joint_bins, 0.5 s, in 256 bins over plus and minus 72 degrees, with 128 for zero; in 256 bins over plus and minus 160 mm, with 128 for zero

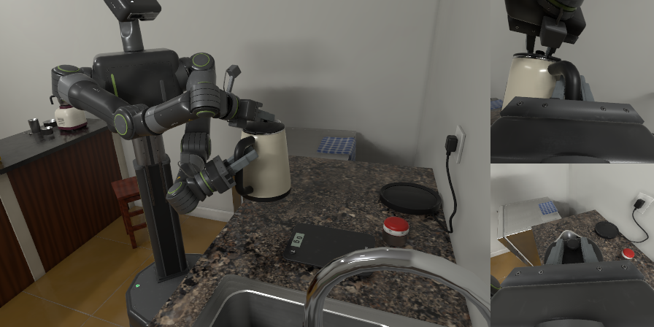R joints 78 -17 39 69 -86 108, 572 268 329, -30 86 -41, 92 37 10, 34. L joints 52 -14 39 -121 -104 -94, 649 189 265, 12 89 45, 99 -14 1, 23. Torso joints 817. Camera 1371 -111 580, -85 33 -40, 39 92 -6

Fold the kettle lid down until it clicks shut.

128 133 136 132 121 134 132 126 130 131 128 132 129 0 128
